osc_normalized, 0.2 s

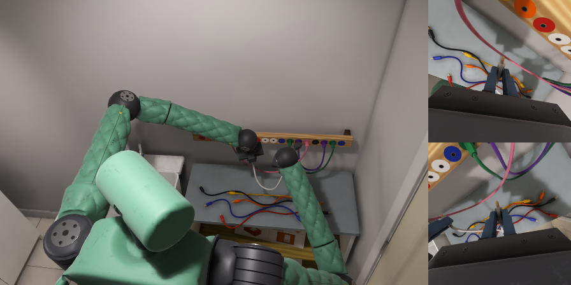R 735 -281 264, 45 2 -89, -23 -96 -14, 14. L 779 -126 247, 29 -4 -96, 34 -93 14, 14. Camera -262 -316 1534, 64 22 -73, 21 -97 -11

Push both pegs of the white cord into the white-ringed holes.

[0.224, -0.034, 0.106, 0.017, 0.017, 0.199, 1.00, 0.147, -0.160, 0.096, -0.013, -0.005, -0.172, 1.00]
